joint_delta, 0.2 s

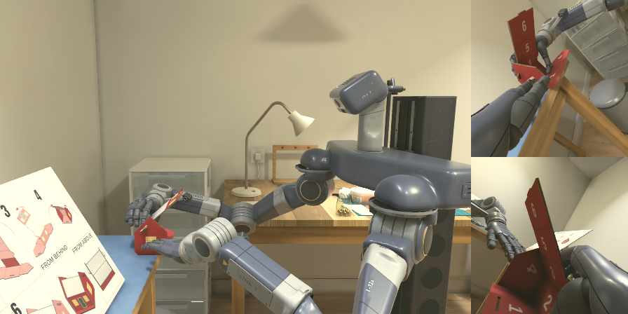R joints 40 63 -44 56 125 -80 -67, 599 -165 867, 14 77 -63, 25 59 77, 75, tips 16 3 122, 21 94 125, 4 93 125, -12 94 122, -27 94 107. L joints 37 69 -68 94 83 -55 -22, 533 7 811, 24 -30 -93, -35 86 -37, 30, tips 56 -104 74, 27 -144 97, 4 -154 102, -17 -145 98, -40 -123 85. Torso joints 341. Base. Camera 563 858 1231, -20 -97 -15, -98 21 0

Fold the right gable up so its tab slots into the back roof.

R497494500495499499492514t499486498i500501500m500500500r500500500l499502499 L526502455624339505743501t500500500i501500500m500500500r500500500l500499500 B500500500
